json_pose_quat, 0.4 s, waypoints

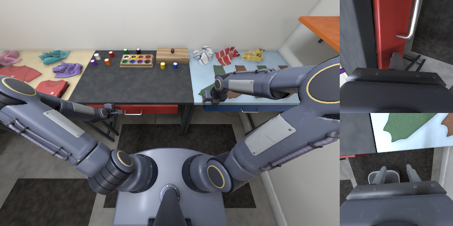R 428 -232 868, 21 0 -98, 0 -100 0, 57. L 457 379 728, 61 0 -80, -80 0 -61, 0. Base. Head 0 60. Camera 37 1 1427, 50 0 -87, 0 -100 0
{"right": {"position": [0.428, -0.232, 0.868], "rotation": [0.001, -0.994, 0.001, -0.106], "gripper": 0.057}, "left": {"position": [0.457, 0.379, 0.728], "rotation": [0.225, -0.670, 0.670, -0.227], "gripper": 0.000}, "base": [0.000, 0.000, 0.000], "head": [0.001, 1.048]}

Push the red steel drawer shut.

{"right": {"position": [0.429, -0.232, 0.868]}, "left": {"position": [0.475, 0.379, 0.727], "rotation": [0.229, -0.668, 0.669, -0.231]}}
